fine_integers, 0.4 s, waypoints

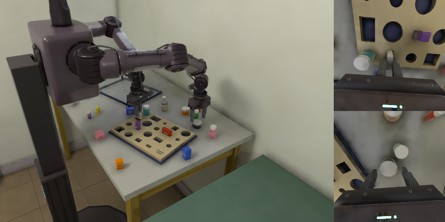R 613 -177 54, 0 0 -100, 100 -5 0, 65. L 366 26 61, 0 0 -100, -96 -26 0, 13. Base. Camera -174 -1019 771, 49 71 -51, 83 -56 2
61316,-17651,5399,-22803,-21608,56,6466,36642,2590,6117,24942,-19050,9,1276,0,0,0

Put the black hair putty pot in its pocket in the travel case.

61170,-17676,3727,-22805,-21607,54,6466,36340,2943,5898,24940,-19050,14,902,-13,-18,-3
